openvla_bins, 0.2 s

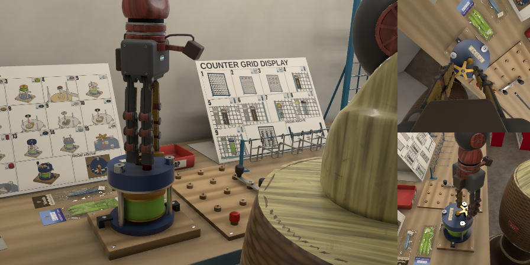R -88 23 684, -3 96 27, 24 -26 94, 52. Camera 385, 2 -96 -28

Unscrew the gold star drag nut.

127 129 128 130 52 106 84
